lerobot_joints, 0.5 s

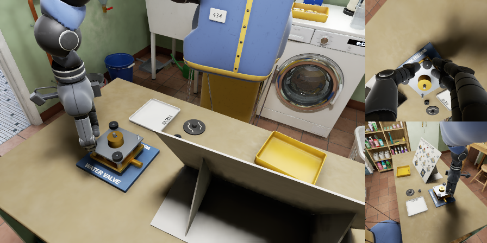R joints 130 30 -133 106 -61 26 -61, 762 -203 105, 0 -1 -100, -75 -66 0, 26, tips 0 -25 176, 15 23 178, -15 23 178. Torso joints 581. Camera 1090 161 552, -71 -25 -66, -36 93 3
{"j1.pos": 129.8, "j2.pos": 29.7, "j3.pos": -133.4, "j4.pos": 106.2, "j5.pos": -60.9, "j6.pos": 26.3, "j7.pos": -61.1, "grip.pos": 17, "thumb_x.pos": 0.0, "thumb_y.pos": -25.3, "thumb_z.pos": 176.4, "index_x.pos": 15.2, "index_y.pos": 23.4, "index_z.pos": 178.4, "middle_x.pos": -15.2, "middle_y.pos": 23.0, "middle_z.pos": 178.3, "t1.pos": 581.3}

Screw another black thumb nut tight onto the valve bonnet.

{"j1.pos": 133.8, "j2.pos": 26.6, "j3.pos": -140.3, "j4.pos": 107.4, "j5.pos": -53.0, "j6.pos": 28.5, "j7.pos": -115.1, "grip.pos": 17, "thumb_x.pos": 0.0, "thumb_y.pos": -24.6, "thumb_z.pos": 176.6, "index_x.pos": 15.2, "index_y.pos": 23.2, "index_z.pos": 178.5, "middle_x.pos": -15.2, "middle_y.pos": 23.1, "middle_z.pos": 178.3, "t1.pos": 581.7}
